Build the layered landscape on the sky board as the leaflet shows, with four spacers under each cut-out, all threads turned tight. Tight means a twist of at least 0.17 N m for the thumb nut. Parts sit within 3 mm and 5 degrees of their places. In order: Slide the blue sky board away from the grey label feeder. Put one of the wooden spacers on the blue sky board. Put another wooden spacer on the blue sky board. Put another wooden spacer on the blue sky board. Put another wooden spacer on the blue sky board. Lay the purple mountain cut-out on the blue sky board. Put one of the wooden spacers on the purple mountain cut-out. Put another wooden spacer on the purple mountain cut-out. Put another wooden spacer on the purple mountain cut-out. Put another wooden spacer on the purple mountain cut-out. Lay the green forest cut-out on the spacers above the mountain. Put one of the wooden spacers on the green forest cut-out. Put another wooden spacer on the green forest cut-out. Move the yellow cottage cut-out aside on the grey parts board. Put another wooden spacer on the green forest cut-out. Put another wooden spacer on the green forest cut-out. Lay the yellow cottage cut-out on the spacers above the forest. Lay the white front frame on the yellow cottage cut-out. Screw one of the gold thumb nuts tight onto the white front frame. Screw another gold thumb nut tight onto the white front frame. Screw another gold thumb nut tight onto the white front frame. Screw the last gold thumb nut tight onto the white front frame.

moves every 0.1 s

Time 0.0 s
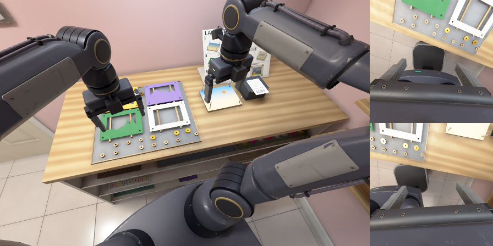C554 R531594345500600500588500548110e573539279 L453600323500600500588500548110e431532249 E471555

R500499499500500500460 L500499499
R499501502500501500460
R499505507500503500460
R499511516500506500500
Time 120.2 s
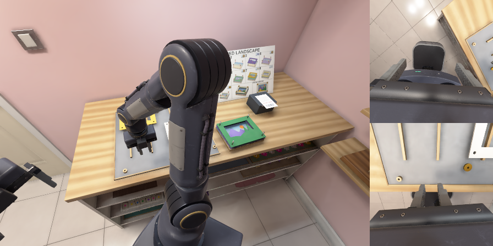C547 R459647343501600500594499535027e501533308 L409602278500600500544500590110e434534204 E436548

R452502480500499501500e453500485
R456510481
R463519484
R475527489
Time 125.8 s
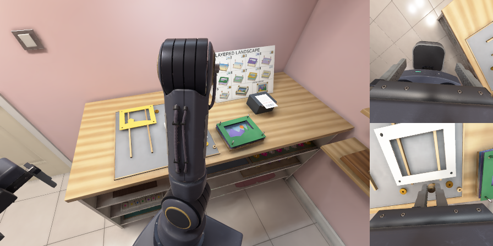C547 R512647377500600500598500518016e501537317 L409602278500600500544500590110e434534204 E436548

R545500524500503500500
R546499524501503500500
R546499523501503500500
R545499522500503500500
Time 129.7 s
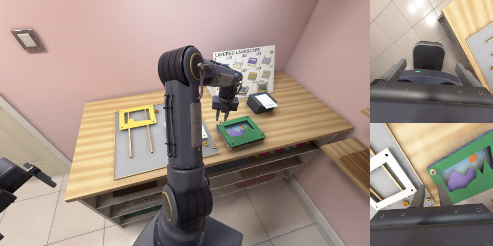C547 R545646389500600499599500485028e498550340 L409602278500600500544500590110e434534204 E436548

R496498486500518500500
R496499486500518500500e492495494
R495499486500518500500
R495499486500518500500
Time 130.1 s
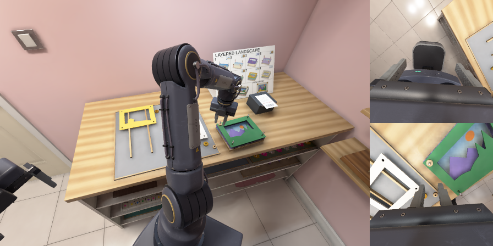C547 R543646383500600500591500458028e496547336 L409603278500600500544500590110e434534204 E436548

R496499485500518500500
R496499485500518500500
R495500485500518500500
R495500486500517500500
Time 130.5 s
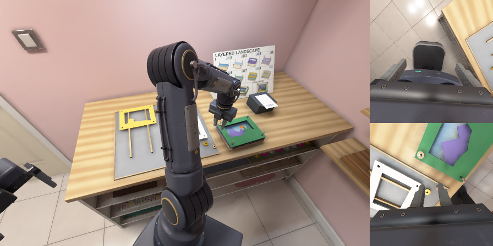C547 R541647377500600500576500435028e494545332 L409602278500600500544500590110e434534204 E436548

R495500487500518500500
R496501488500518500500e491499497
R496502488500518500500e490501499
R496502488500518500500e491501499
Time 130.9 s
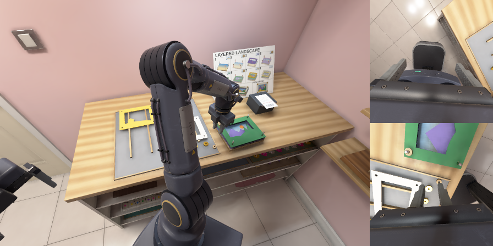C547 R539648372500600500555500417028e491544330 L409602278500600500544500590110e434534204 E436548

R497503489500518500500e491501500
R497504490500517500500e492503502
R498505490500517500500e491503502
R497507489500515500500e492504503
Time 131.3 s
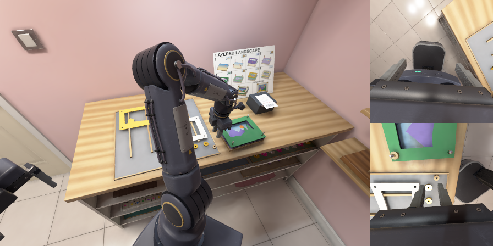C547 R537650368500600500532500405028e487545331 L409603278500600500544500590110e434534204 E436548

R496512489500512500500
R496521488500507500500
R497528489
R499525492
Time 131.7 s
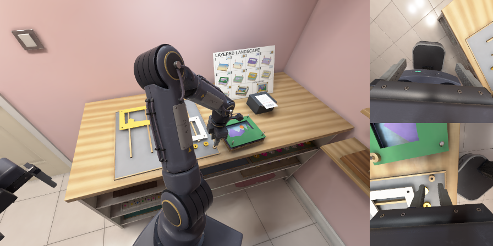C547 R535660364500600499523499403028e486547334 L409603278500600500544500590110e434534204 E436548

R500516496
R500508498
hold
hold
hold
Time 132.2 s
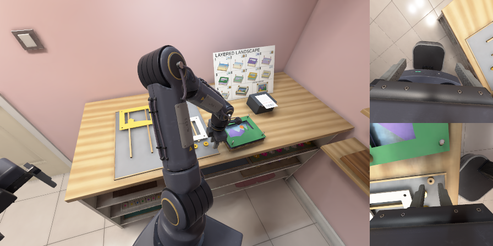C547 R535663364500600499523499403028e487549337 L409603278500600500544500590110e434534204 E436548

R500502500501498501500
R501505500501497501500
R502509499500497500500
R502512499500497500500
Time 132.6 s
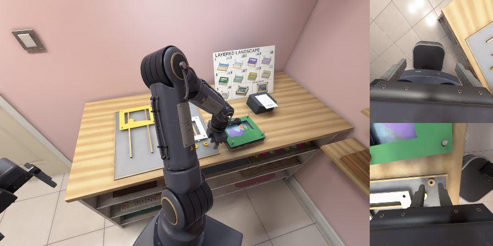C547 R536666364500600500526500404028e489550339 L409603278500600500544500590110e434534204 E436548

R501512499
R501509499
hold
R500501499
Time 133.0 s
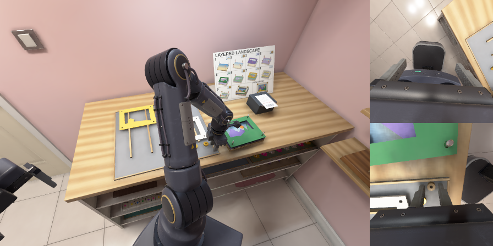C547 R536670364499600500528500404028e490553342 L409603278500600500544500590110e434534204 E436548

hold
R500499499500500500472
hold
hold
hold
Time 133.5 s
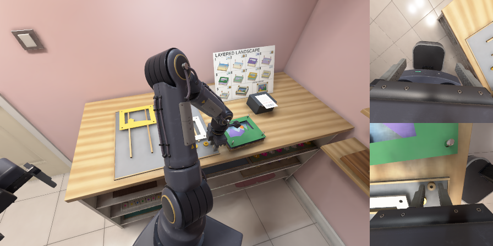C547 R536670364499600500528500404028e490553342 L409603278500600500544500590110e434534204 E436548

hold
hold
hold
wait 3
R501494499
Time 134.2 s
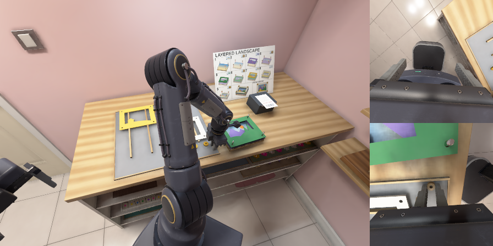C547 R536670364499600500528500404016e490553342 L409603278500600500544500590110e434534204 E436548

R501487498
R500475499
R501465499e494483477
R508461499e497484477
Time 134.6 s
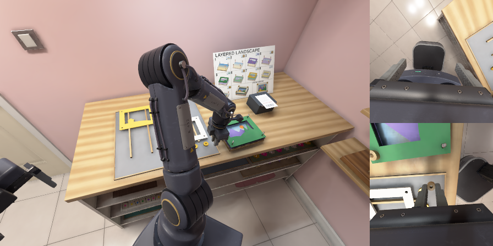C547 R536660364499600500528500404016e489547334 L409603278500600500544500590110e434534204 E436548

R517462498500499500500e503487481
R525471498500493500500
R530484497500487500500
R533492498500486500500
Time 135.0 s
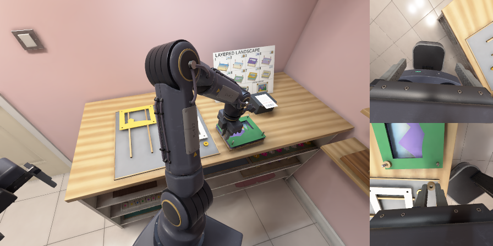C547 R546648364499600500538500407016e494543329 L409603278500600500544500590110e434534204 E436548

R532495498500488500500
R525497498500491500500
R516499498500494500500
R508499498
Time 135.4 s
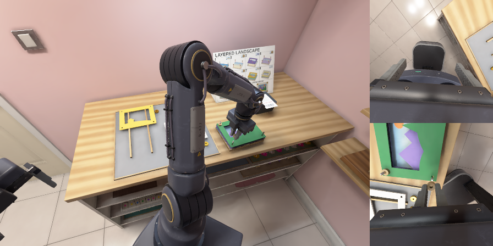C547 R556647363499600500551500414016e501544332 L409602278500600500544500590110e434534204 E436548

hold
hold
R500500499
hold
hold
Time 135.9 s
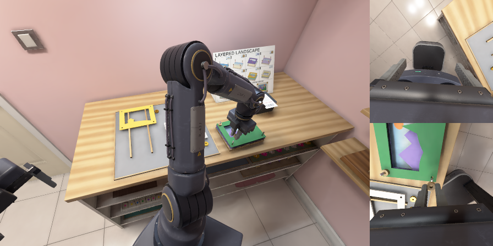C547 R557647363499600500551500414016e501544332 L409602278500600500544500590110e434534204 E436548

hold
hold
R500499499
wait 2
R499504498
R499510497501499499500
R499513497
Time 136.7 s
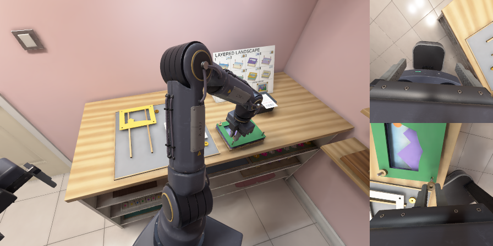C547 R557650363500600501552500414016e501545333 L409602278500600500544500590110e434534204 E436548

R499514498
R499514498
R500512498
R501512499
